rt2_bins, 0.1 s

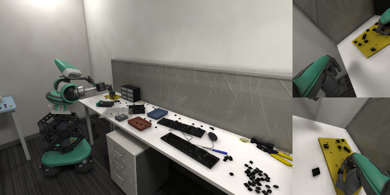R 654 55 5, 0 0 -100, 71 70 0, 3, tips 18 33 106, 19 59 108, 6 43 70, -10 40 62, -21 39 56. L 552 307 81, 0 -1 -100, -99 -12 0, 9, tips 18 -30 107, 18 -64 108, 6 -44 74, -10 -40 66, -21 -39 60. Base. Camera -219 -1825 702, 59 74 -33, 78 -63 -1

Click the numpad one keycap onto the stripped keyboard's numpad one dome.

0 128 128 131 128 128 128 255 128 128 128 128 128 128 128 128 127 128 128 127 128 128 127 128 128 128 128 128 128 230 128 128 128 128 128 128 128 128 128 128 128 128 128 128 128 128 128 128
